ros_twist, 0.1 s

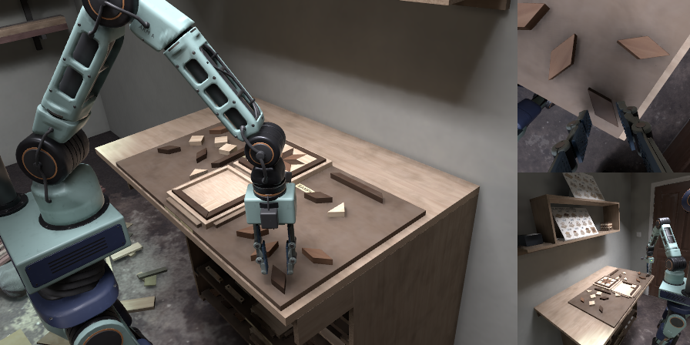R 317 -335 70, 0 0 -100, 71 -70 0, 41. Base. Camera -132 -950 736, 49 71 -50, 78 -61 -10

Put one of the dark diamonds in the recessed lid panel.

twist: {linear: {x: 0.001, y: 0.002, z: -0.044}, angular: {x: 0.00, y: 0.00, z: 0.00}}
gripper: {position: 0.041}
cmd_vel: {linear: {x: 0.000, y: 0.000}, angular: {z: 0.00}}
